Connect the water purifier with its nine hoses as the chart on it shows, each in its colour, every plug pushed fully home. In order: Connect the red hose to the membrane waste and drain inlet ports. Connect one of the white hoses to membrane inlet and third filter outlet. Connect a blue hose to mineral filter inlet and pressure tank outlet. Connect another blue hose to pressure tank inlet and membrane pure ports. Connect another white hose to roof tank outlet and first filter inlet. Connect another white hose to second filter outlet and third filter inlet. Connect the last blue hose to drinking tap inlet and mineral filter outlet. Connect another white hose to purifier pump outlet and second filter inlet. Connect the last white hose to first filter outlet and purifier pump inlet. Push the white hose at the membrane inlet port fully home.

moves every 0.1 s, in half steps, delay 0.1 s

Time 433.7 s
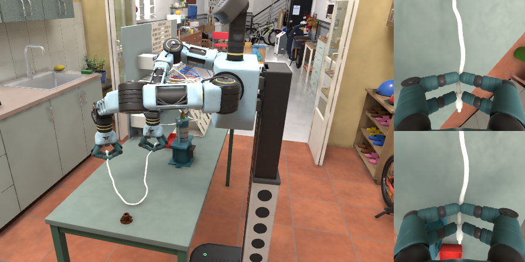C523 R459655542500600499401500510000t519494606i519508607m481511607r481489607e478554602 L415654522500600499406500467000t518507606i519493607m481489607r481510607e458569466

hold
hold
hold
hold
hold
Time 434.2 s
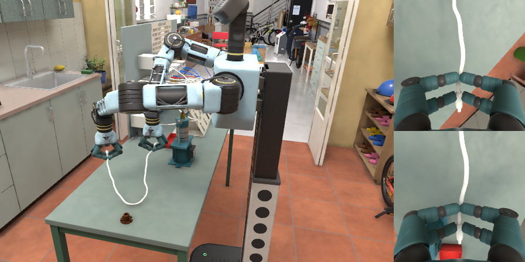C523 R459654543500600499401500511000t519494606i519508607m481511607r481489607e479547595 L415654522500600499406500467000t518507606i519493607m481489607r481510607e458569466

hold
R504486500500498500500e501504514 L502486500500498500500
R504470500500494500500e503500528 L500470500500496500500
R506442501500488500500 L498446502500492500500
R508416501500482500500 L498422502500488500500
R510388499500476500500 L494394501500484500500e502450496
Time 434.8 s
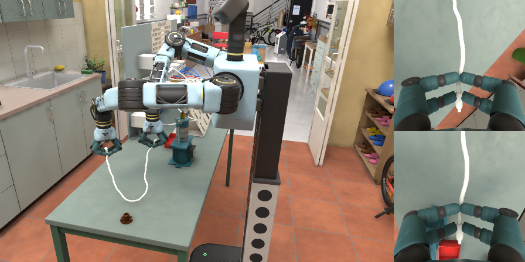C523 R460648543500600499400500506000t519494606i519508607m481511607r481489607e480546599 L415649522500600499407500464000t518507606i519493607m481489607r481510607e458567465

R512366499500472500500 L494372501500480500500e507440495
R514352501500466500500 L494356503500476500500e508436499
R514348505500462500500 L497348506500474498500e510438503
R511352515502456498500 L505348511500468498500e513436507
R507360529502448498500 L515352515500460500500
